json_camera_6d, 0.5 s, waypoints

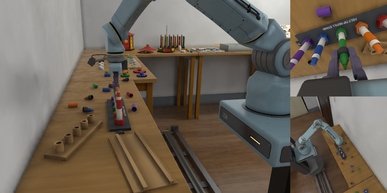R -109 -46 949, -1 95 31, 9 30 -95, 20. Base. Camera 361, 0 -95 -30
{"arm": {"position": [-0.109, -0.046, 0.949], "rotation": [0.995, -0.021, 0.092, 0.094, 0.305, -0.948], "gripper": 0.020}, "base": [0.000, 0.000, 0.000]}

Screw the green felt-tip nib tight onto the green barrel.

{"arm": {"position": [-0.099, -0.040, 0.945], "rotation": [0.495, 0.258, -0.830, -0.869, 0.147, -0.473], "gripper": 0.000}, "base": [0.000, 0.000, 0.000]}
